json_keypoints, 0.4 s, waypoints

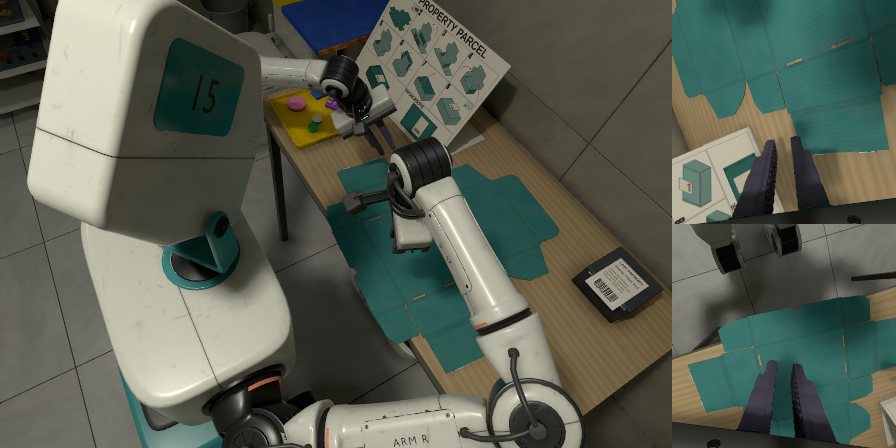R 385 -51 229, 14 10 -98, 42 89 15, 18. L 555 223 122, 48 -12 -87, -84 21 -49, 18. Base. Camera 73 -311 891, 30 44 -85, 87 -49 5
{"right": {"points": [367.9, -62.5, 347.3, 377.0, -67.5, 226.3, 392.9, -33.6, 232.0]}, "left": {"points": [497.8, 237.5, 226.2, 538.8, 227.0, 112.3, 570.8, 218.9, 130.9]}, "base": [0.0, 0.0, 0.000]}

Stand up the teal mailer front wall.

{"right": {"points": [404.5, -112.2, 307.9, 428.2, -104.8, 190.1, 440.8, -90.2, 195.2]}, "left": {"points": [555.6, 230.6, 199.2, 604.6, 216.6, 90.1, 621.3, 211.9, 100.1]}, "base": [0.1, 0.1, 0.000]}
